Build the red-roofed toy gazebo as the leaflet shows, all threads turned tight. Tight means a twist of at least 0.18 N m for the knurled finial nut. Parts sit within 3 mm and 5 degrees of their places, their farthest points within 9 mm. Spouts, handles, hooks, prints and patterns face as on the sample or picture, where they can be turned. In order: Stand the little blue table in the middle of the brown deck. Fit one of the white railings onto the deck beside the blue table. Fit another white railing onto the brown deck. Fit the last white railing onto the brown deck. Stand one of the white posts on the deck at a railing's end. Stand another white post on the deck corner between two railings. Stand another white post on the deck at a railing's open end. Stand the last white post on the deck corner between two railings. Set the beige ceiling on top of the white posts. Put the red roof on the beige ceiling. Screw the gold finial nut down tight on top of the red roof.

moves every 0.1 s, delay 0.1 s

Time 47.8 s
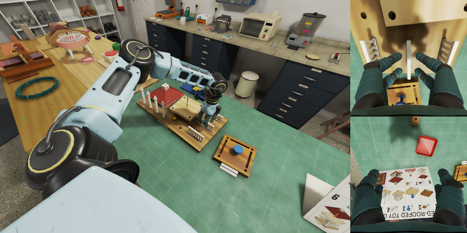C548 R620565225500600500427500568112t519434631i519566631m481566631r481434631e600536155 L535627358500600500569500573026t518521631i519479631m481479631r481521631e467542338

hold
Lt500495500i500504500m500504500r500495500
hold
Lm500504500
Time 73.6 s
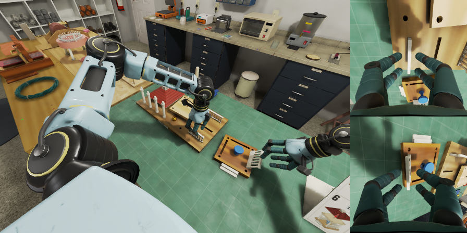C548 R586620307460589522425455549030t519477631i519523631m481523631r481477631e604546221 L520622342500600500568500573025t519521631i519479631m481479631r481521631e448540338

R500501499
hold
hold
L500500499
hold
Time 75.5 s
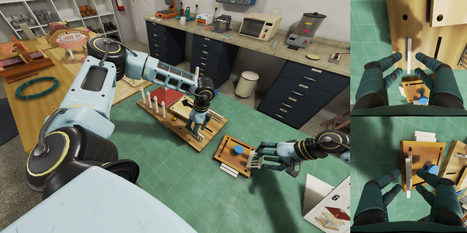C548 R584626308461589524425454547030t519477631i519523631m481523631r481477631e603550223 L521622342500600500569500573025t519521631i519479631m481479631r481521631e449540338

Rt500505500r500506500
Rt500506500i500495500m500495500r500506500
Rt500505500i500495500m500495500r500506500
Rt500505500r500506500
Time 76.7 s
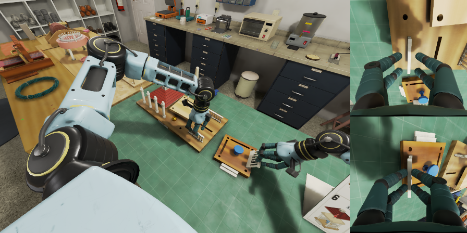C548 R584626308461589524425454547004t519492631i519512631m481511631r481492632e603550223 L521622342500600500569500573025t519521631i519479631m481479631r481521631e449540338

R500499499m500477487
Rt500514493
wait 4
R501499499
hold
hold
hold
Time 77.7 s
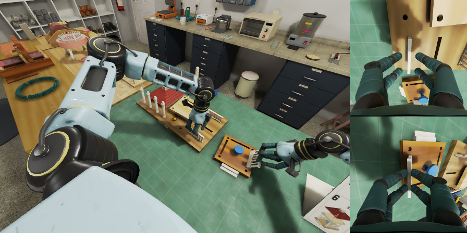C548 R584626308461589524425454547002t519493630i519511631m481511631r481492631e603550223 L521622342500600500569500573025t519521631i519479631m481479631r481521631e449540338

R502494497500500499500
R503490496499500498500
R501489497497501496500
R498491499495501493500
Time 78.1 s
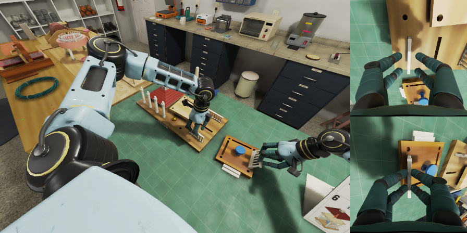C548 R585625308462590524424456548002t519493630i519511631m481511631r481492631e603549223 L521622342500600500569500573025t519521631i519479631m481479631r481521631e449540338

R495494501494501491500
R494494503494501490500
R494495503494501490500
R494495503494501490500
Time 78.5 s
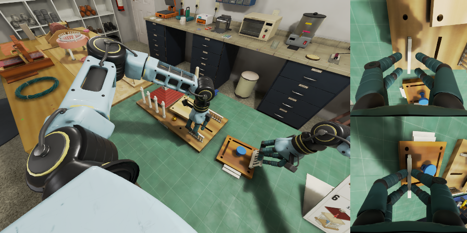C548 R584623309472594518421467551002t519493630i519511631m481511631r481492631e601544226 L521622342500600500569500573025t519521631i519479631m481479631r481521631e449540338

R493497502494500490500
R493498502494500490500
R493499502494500490500
R494499503494500490500
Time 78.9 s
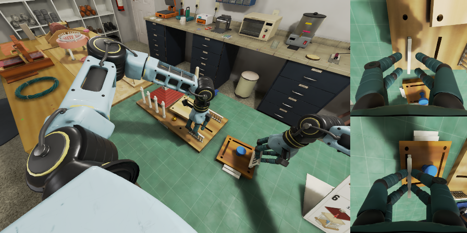C548 R582622310484598511418480554002t519493630i519511631m481511631r481492631e597540232 L521622342500600500569500573025t519521631i519479631m481479631r481521631e449540338

R494499503493500490500
R494499503493500490500
R493499502494500491500
R494499502494500491500
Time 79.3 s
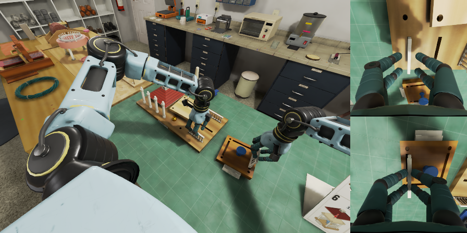C548 R580622311495600503416495555002t519493630i519511631m481511631r481492631e591538238 L521622342500600500569500573025t519521631i519479631m481479631r481521631e449540338

R495499502495500492500t500513494i500477487
R497499501496500493500
R497499500
hold
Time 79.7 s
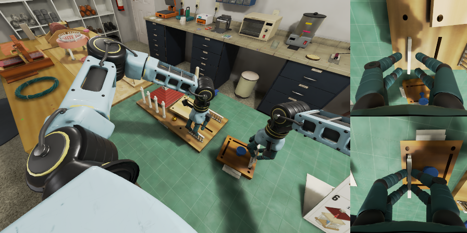C548 R579622312505600497416505555002t519492630i519511631m481511631r481492631e585537243 L521622342500600500569500573025t519521631i519479631m481479631r481521631e449540338

hold
R500499498
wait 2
R501500497502500500500
R503501496503500500500
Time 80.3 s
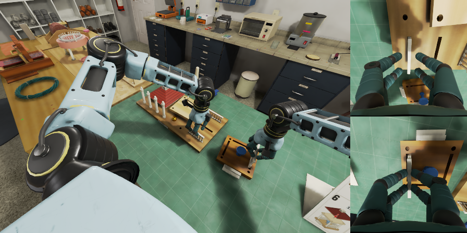C548 R578622312505600497416506555002t519492630i519511631m481511631r481492631e584537243 L521622342500600500569500573025t519521631i519479631m481479631r481521631e449540338

R504502495504500500500
R505502494505500500500
R503504495
R502505496503500501500
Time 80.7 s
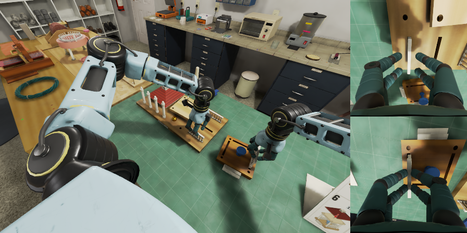C548 R580622311505600501416504555002t519492630i519511631m481511631r481492631e587536241 L521622342500600500569500573025t519521631i519479631m481479631r481521631e449540338

hold
hold
R499500496
R498500494
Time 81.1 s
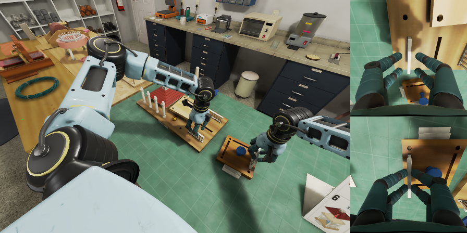C548 R580624311505600503416502555002t519492630i519511631m481511631r481492631e588536240 L521622342500600500569500573025t519521631i519479631m481479631r481521631e449540338

R498500494
hold
R501501499498501502500
R502503501495500503500
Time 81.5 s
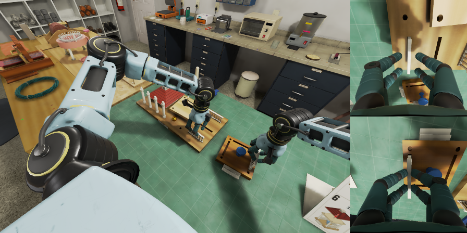C548 R580624310505600504416502555002t519492631i519511631m481510631r481492631e589535239 L521622342500600500569500573025t519521631i519479631m481479631r481521631e449540338

R502504502494500504500
R501504501
hold
hold
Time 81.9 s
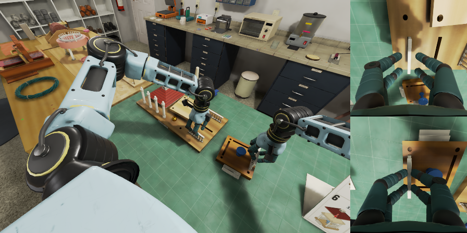C548 R580625311501600498416502555002t519492631i519511631m481510631r481492631e588539241 L521622342500600500569499573025t519521631i519479631m481479631r481521631e449540338

R501502499
hold
R500502499
hold
R500503499t500520488i500467477m500467477r500532478
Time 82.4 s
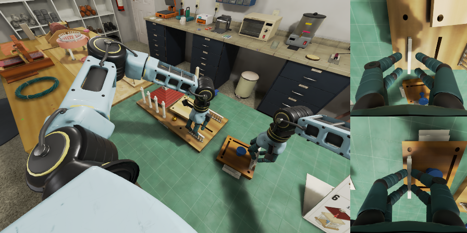C548 R580625311501600498416502555002t519492631i519511631m481510630r481492631e587539242 L521622342500600500569499573025t519521631i519479631m481479631r481521631e449540338

R500505499t500527482i500459466m500459466r500540467
R501507499i500459465m500459465r500540466
R500508499
R500508498i500459465r500540466
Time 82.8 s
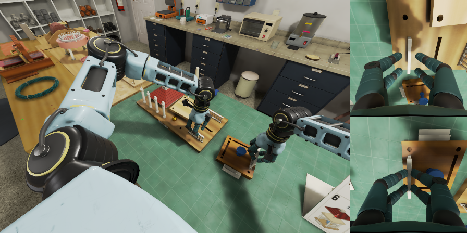C548 R580626311501600498416502555001t519493630i519510630m481510630r481493630e587540242 L521622342500600500569500573025t519521631i519479631m481479631r481521631e449540338

R500509498
R501510498
R500510498
R500509498
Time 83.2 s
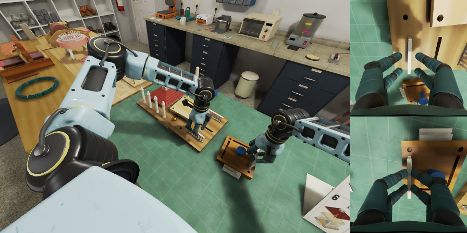C548 R581628311501600498416502555001t519493630i519510630m481510630r481493630e587541242 L521622342500600500569499573025t519521631i519479631m481479631r481521631e449540338

hold
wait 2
R500503499t500525485i500461469m500461469r500538470
R500500499t500518490i500470481m500471481r500529481
Rt500506497i500489495m500489495r500511495
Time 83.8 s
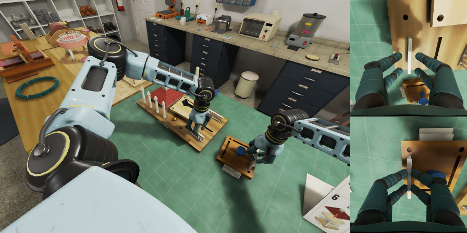C548 R581628311501600498416502555001t519493630i519510630m481510630r481493630e587542243 L521622342500600500569499573025t519521631i519479631m481479631r481521631e449540338

Rt500499500i500501500m500501500r500499500
R500500498t500497500i500503500m500503500r500497500
Rt500496500i500505500m500505500r500495500
Rt500488500i500511500m500511500r500488500
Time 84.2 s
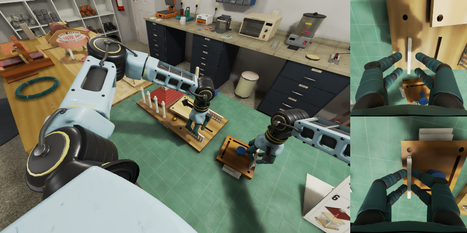C548 R580628311501600498416502555006t519490630i519513631m481512630r481490631e587541242 L521622342500600500569500573025t519521631i519479631m481479631r481521631e449540338

Rr500488500
Ri500505500m500506500r500492500
Rr500497500
hold
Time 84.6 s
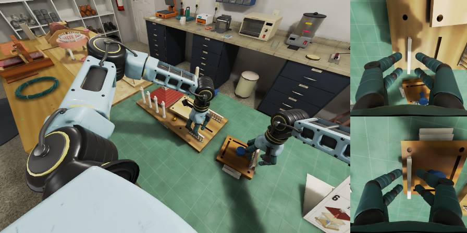C548 R580628311501600498416502555026t519479630i519521631m481521630r481479631e587541242 L521622342500600500569499573025t519521631i519479631m481479631r481521631e449540338

R500498499
R500490499m500500501
R501479496
R505469486
R511463474
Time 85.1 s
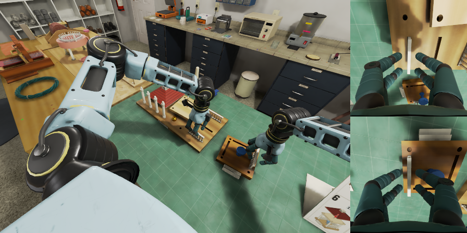C548 R580625311501600498416502555026t519479630i519521631m481522631r481479631e587540241 L521622342500600500569500573025t519521631i519479631m481479631r481521631e449540338

R517462460t500500501
R521462451
R523463446e522468449
R524463445
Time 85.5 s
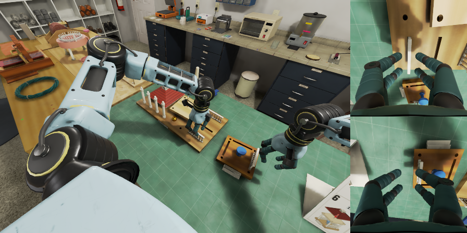C548 R585613300501600499416502555026t519478631i519521631m481522631r481479631e595529230 L521622342500600500569500573025t519521631i519479631m481479631r481521631e449540338

R524463445500500501500
R523463445e519490439 L500500499
R523464444e516496438 L500507499
R524464444e512501438 L501514500
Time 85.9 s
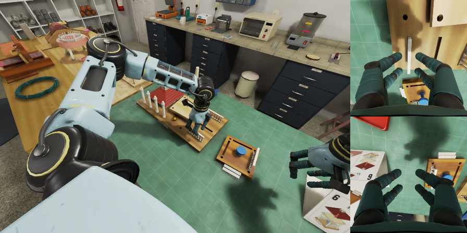C548 R593600282501600500416501555026t519478631i519521631m481522631r481479631e601520210 L521622342500600500569500573025t519521631i519479631m481479631r481521631e449540338

R524464445e509508439 L500517500
R524464445e505510440 L500515500t500495500i500505500m500505500r500495500
R524464445e501512443 L499510499500500500500
R524463445499500500500 Lt500495500i500505500m500505500r500495500
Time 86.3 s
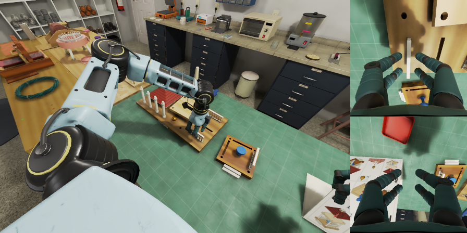C548 R602588264500600500416500555026t519478631i519521631m481522631r481479631e605521187 L521627343500600500569500573024t519520631i519480631m481480631r481520631e450541339

R524463445 Lt500495500i500505500m500505500r500495500
R524464445 Lt500495500i500505500m500505500r500495500
R523465446499500500500 Lt500495500i500505500m500505500r500495500
R522466448 Lt500495500i500505500m500505500r500495500
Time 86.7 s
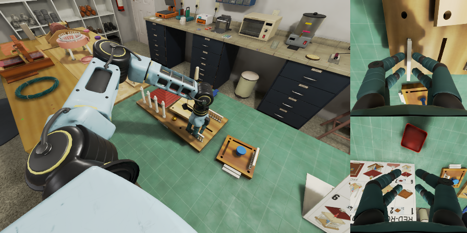C548 R610575245500600501416500555026t519478631i519521631m481522631r481479631e604527169 L521628343500600500569500573011t519513631i519486631m481486631r481514631e451542339

R520469453 Lt500495500i500505500m500505500r500495500
R517475459 Lt500499500i500501500m500506500r500495500
R512488471 Lt500496498i500506497m500506497r500495498
R507500482 Lt500490495i500515492m500515492r500486493
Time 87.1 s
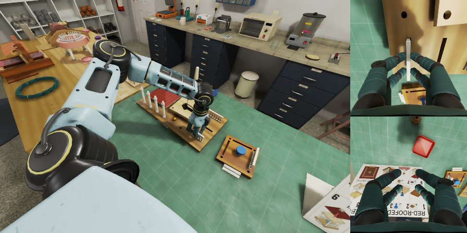C548 R618565229500600501416499555026t519478631i519521631m481522631r481479631e601534158 L521628343500600500569500573005t519510632i519489632m481489632r481511632e451542339

R503505491 Lt500485492i500523487m500522487r500478487
R500504496 Lt500484492i500524487m500523487r500477487
R499501498500500500500
R498500499
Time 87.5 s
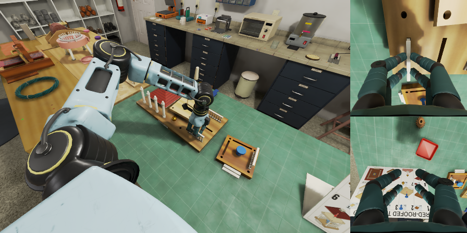C548 R620565225500600500416500555026t519478631i519521631m481522631r481479631e600537156 L521628343500600500569500573002t519509630i519490631m481491631r481509631e451542339

hold
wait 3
R498500500 L498499500
hold
hold
